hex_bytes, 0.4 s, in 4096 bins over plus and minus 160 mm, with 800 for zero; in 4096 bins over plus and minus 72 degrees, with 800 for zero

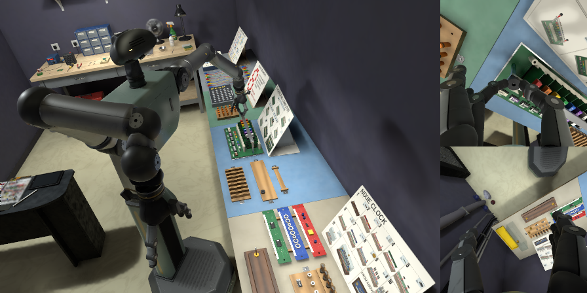R -210 603 474, 0 100 0, 34 0 94, 126, tips 0 -75 145, 23 74 147, 0 74 147, -23 74 147. L 10 1064 1799, 1 100 0, 63 -1 -77, 16, tips 0 18 145, 23 -85 142, 0 -16 146, -23 -81 144. Base. Camera 1188, -8 59 80, 99 13 0

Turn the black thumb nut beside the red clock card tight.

8008008008008008000008008008008008008008008008008008008008008008008037FC863FCE80080080080082181080080080080082F813800800800
